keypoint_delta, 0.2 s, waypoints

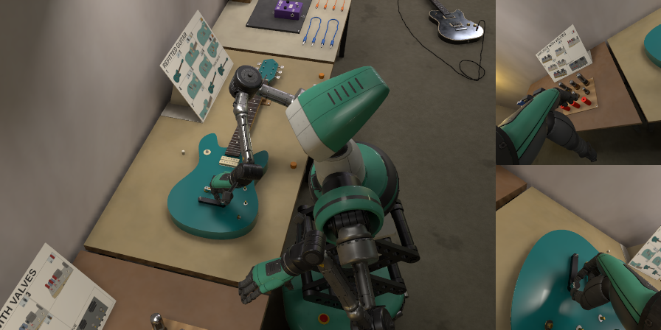R -123 1323 1055, -1 100 0, -84 -1 54, 4, tips 14 33 123, 17 59 125, 6 45 62, -10 43 55, -22 42 51. L 16 1142 626, 0 100 0, 100 0 6, 96, tips 15 12 123, 21 -106 124, 4 -106 125, -13 -107 122, -28 -104 102. Base. Camera 1400, -2 74 68, 100 3 0

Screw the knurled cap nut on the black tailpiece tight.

R501496499481500496515500508t504510497i502488496m500500500r500499500l501499500 L500499499500500501500500501 B500500500
